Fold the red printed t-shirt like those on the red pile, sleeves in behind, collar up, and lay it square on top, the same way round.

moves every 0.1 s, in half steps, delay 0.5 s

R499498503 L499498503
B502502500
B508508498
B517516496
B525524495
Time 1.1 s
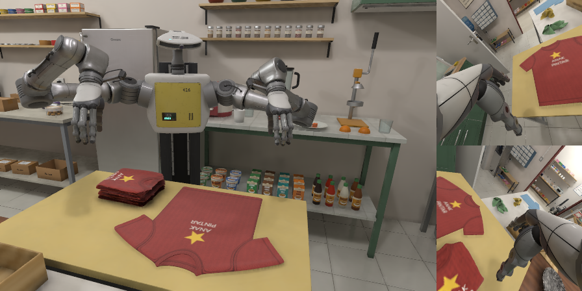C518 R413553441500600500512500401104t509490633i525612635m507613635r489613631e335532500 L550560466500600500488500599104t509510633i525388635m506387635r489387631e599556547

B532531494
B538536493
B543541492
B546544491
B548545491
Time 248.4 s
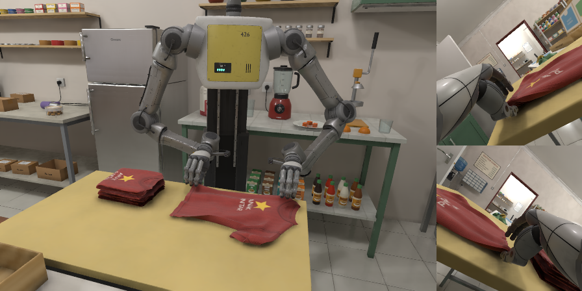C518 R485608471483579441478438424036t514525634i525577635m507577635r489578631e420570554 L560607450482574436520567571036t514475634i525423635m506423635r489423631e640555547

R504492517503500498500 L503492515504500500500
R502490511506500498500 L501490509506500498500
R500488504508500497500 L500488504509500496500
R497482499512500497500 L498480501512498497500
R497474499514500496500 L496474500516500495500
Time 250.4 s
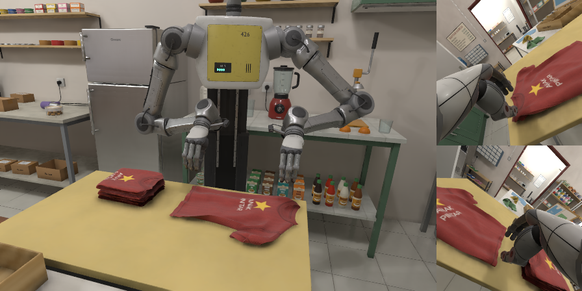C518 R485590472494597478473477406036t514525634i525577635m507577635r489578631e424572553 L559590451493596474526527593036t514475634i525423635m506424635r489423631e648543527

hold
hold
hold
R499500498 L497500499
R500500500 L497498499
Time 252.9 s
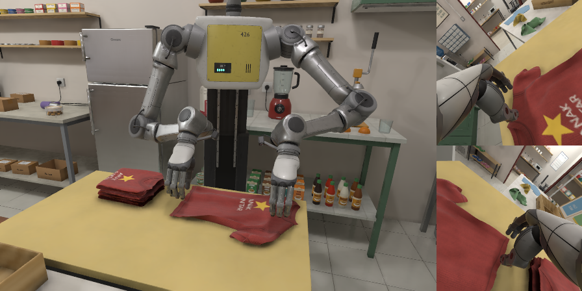C518 R477600441500600498472498404049t513518634i525584635m507584635r489584631e425571529 L546600418500600498527502596051t513483634i525416635m507415635r489415631e629539492

R499520503 L501520502
R499518503 L501518502
R501514502 L499514503
R501512502 L499512503
L499506503
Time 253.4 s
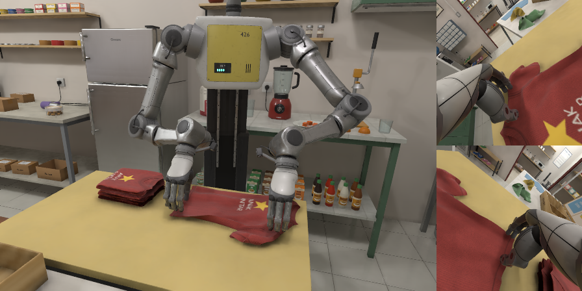C518 R477609438500600500472500404049t513518634i525584635m507584635r489584631e425571528 L545608415500600500528500596051t513483634i525416635m507415635r489415631e624542491

R500506504
hold
hold
L501494502
Ri500499501 L501484502m500500501
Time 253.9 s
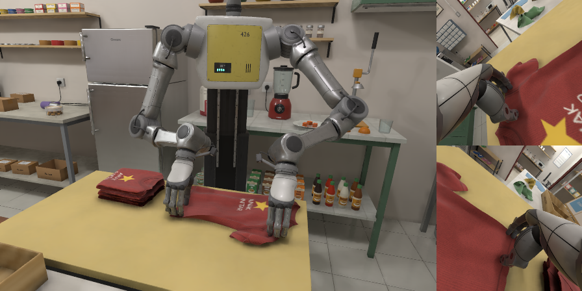C518 R477612439500600500472500404050t513518634i525584635m507583635r489584631e425571530 L545612415500600500527500596052t513483634i524416635m506415635r489415631e622544492

L499482503i501500500
L500486504
Ri501500500 L503494508
L504500509m500500499
Rm499501501 L504504509i499500500
L502508506
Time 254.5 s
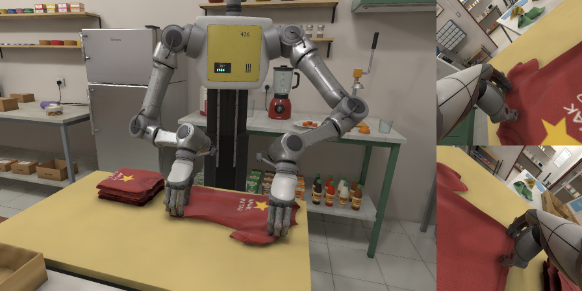C518 R477612439500600500473500404050t513518634i525584635m507584635r489584631e425571530 L545611415500600500527500596052t513483634i525415635m506415635r489415631e623544492

Rt500500501 L500512504
L499514503
R499506503 L498510501
Le500496496
L501504502i501500500
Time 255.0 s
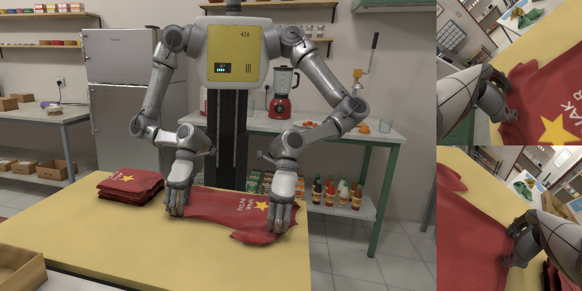C518 R477612439500600499472499404049t513518634i525584636m507584635r489584631e425571530 L546610417500600500527500596052t513483634i525416635m506415635r489415631e624544493

Lm500500501
Rt501503499i500497499m500498500r500498500 Lt500498500i501501500r500502500
R500506504t501506500i500494500m500495500r500495500 L500504504t501495500i500505500m500504500r500505500
R502506506 L502504506m500505500r500505500
R503506508t501505500i500496500m500495500r500495500 L502504506r500505500
